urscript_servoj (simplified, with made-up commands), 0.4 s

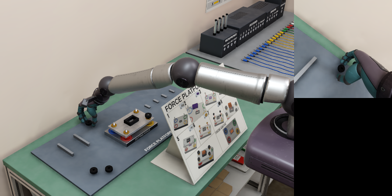R joints -17 88 -18 29 11 29 14, 825 159 25, 0 0 -100, 100 0 0, 39, tips 15 19 124, 24 74 125, 6 74 125, -10 40 66, -22 39 60. Torso joints 774. Base. Camera -165 1018 951, 53 -66 -53, -78 -62 1
servoj([-0.2925, 1.5348, -0.3152, 0.4978, 0.1952, 0.4980, 0.2401])
rq_move(151)
set_thumb([0.015, 0.019, 0.124])
set_index([0.024, 0.074, 0.125])
set_middle([0.006, 0.074, 0.125])
set_ring([-0.010, 0.040, 0.066])
set_little([-0.022, 0.039, 0.060])
set_torso([0.774])
set_base([0.000, 0.000, 0.0000])

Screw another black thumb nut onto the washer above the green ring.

servoj([-0.2917, 1.5349, -0.3144, 0.4986, 0.1955, 0.4969, 0.2391])
rq_move(177)
set_thumb([0.015, 0.024, 0.124])
set_index([0.024, 0.070, 0.125])
set_middle([0.006, 0.068, 0.125])
set_little([-0.021, 0.039, 0.060])
set_base([0.000, 0.000, -0.0002])
